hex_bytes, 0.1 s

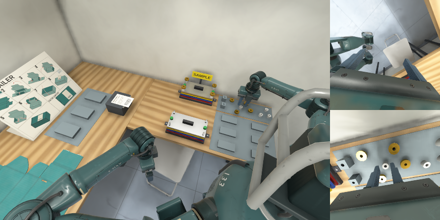R 505 762 681, 0 100 1, 95 0 -31, 30. L -60 656 250, 0 100 0, -30 0 95, 110. Base. Camera 1654, 2 77 63, 100 -2 0

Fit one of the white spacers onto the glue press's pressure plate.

7E67F88507EB7EB7E3BAA800800800800800800000800800800
